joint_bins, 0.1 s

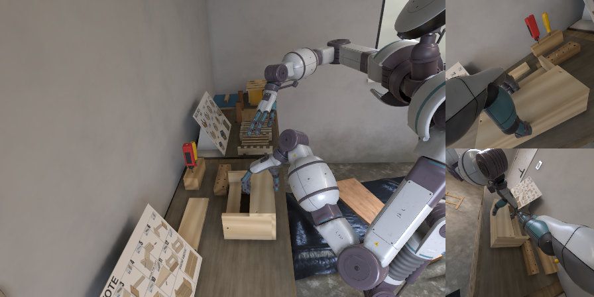R joints 95 80 -85 125 97 -52 -15, 518 -279 1108, -1 0 -100, 54 84 0, 35, tips 72 128 92, 38 177 120, 6 189 125. L joints 42 21 -48 126 7 -105 53, 550 -4 972, 1 1 -100, -100 0 -1, 88, tips 21 -3 153, 29 -112 155, 5 -112 154. Torso joints 545. Base. Camera 536 945 1704, 14 -86 -49, -99 -11 -9

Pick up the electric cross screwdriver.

128 128 128 128 128 128 128 75 128 128 128 128 128 128 128 128 128 128 128 128 128 128 128 128 158 128 128 128 128 128 128 128 128 128 128 128 128 128
